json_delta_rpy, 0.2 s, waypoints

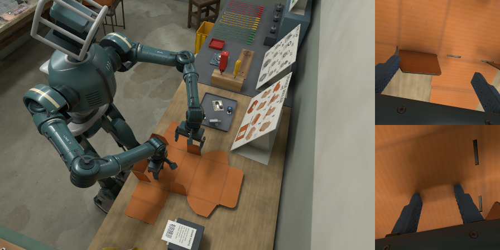R 442 -80 15, 0 0 -100, 14 -99 0, 49. L 503 91 81, -8 -1 -100, -99 -13 8, 110. Base. Camera 804 -584 1100, -27 58 -77, 88 47 5

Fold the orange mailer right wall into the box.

{"right": {"position": {"x": 0.2, "y": -1.7, "z": -10.5}, "rotation": {"roll": 0.7, "pitch": -0.1, "yaw": -0.3}}, "left": {"position": {"x": -53.5, "y": -6.1, "z": 20.0}, "rotation": {"roll": -0.6, "pitch": 3.9, "yaw": 0.4}, "grip": 0.99}, "base": {"forward": 0.2, "left": -0.3, "turn_left": 0.0}}
